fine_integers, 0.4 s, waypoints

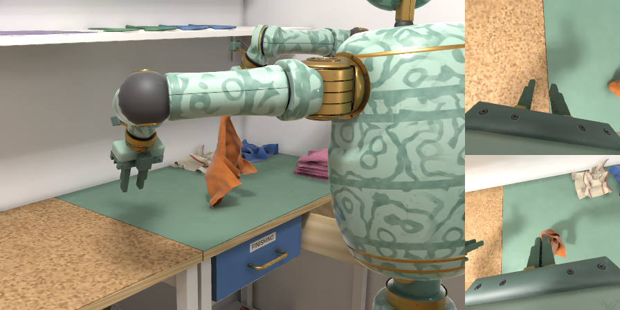R 548 79 1078, 55 16 -82, 29 -96 0, 2. L 530 383 924, 42 -4 -91, -8 -100 1, 30. Base. Camera -603 995 1312, 75 -61 -24, -63 -78 0
54771,7883,107802,-28895,-4299,-9024,189,52961,38300,92408,30408,-1212,6746,2999,0,0,0

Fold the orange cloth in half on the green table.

54861,9251,112741,-28990,-3569,-9426,0,52962,38295,92407,30407,-1214,6745,2999,-6,3,1
